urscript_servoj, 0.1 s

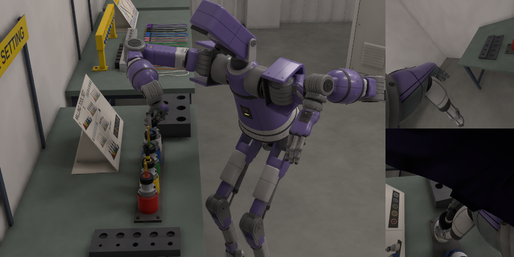R joints 134 59 -111 128 108 -107 -108, 323 -282 158, 19 -33 -93, -98 -8 -17, 47, tips 15 16 125, 24 77 126, 6 79 125, -10 40 66. L joints 103 117 -48 128 97 -73 27, 335 429 322, 0 0 -100, -99 -17 0, 96, tips 15 12 123, 21 -106 124, 4 -106 125, -13 -107 122. Torso joints 387. Base. Camera 1569 1148 1217, -62 -60 -50, -69 73 -1
servoj([2.3440, 1.0320, -1.9331, 2.2399, 1.8926, -1.8597, -1.8825]) # right
rq_move(130) # right
set_thumb([0.015, 0.016, 0.125]) # right
set_index([0.024, 0.077, 0.126]) # right
set_middle([0.006, 0.079, 0.125]) # right
set_ring([-0.010, 0.040, 0.066]) # right
servoj([1.8034, 2.0482, -0.8300, 2.2323, 1.7005, -1.2773, 0.4652]) # left
rq_move(0) # left
set_thumb([0.015, 0.012, 0.123]) # left
set_index([0.021, -0.106, 0.124]) # left
set_middle([0.004, -0.106, 0.125]) # left
set_ring([-0.013, -0.107, 0.122]) # left
set_torso([0.387])
set_base([0.000, 0.000, 0.0000])

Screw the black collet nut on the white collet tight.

servoj([2.3426, 1.0210, -1.9396, 2.2507, 1.8728, -1.8645, -1.9029]) # right
rq_move(176) # right
set_thumb([0.016, 0.032, 0.122]) # right
set_index([0.023, 0.069, 0.125]) # right
set_middle([0.006, 0.070, 0.123]) # right
set_ring([-0.010, 0.040, 0.063]) # right
servoj([1.8018, 2.0484, -0.8346, 2.2341, 1.6971, -1.2737, 0.4668]) # left
set_torso([0.389])
set_base([0.000, 0.000, 0.0005])
